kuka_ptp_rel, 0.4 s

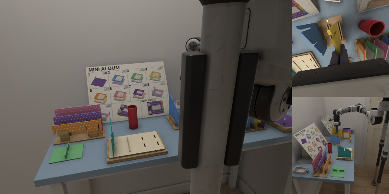R joints 58 104 -88 116 -77 85 49, 676 10 143, 0 1 -100, 15 -99 -1, 4. Torso joints 620. Base. Camera -127 257 443, 94 -4 -34, -6 -100 -5

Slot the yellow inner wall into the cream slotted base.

PTP_REL {A1 4.88, A2 2.79, A3 6.74, A4 16.48, A5 4.70, A6 -0.87, A7 12.34}
GRIP(0.0)
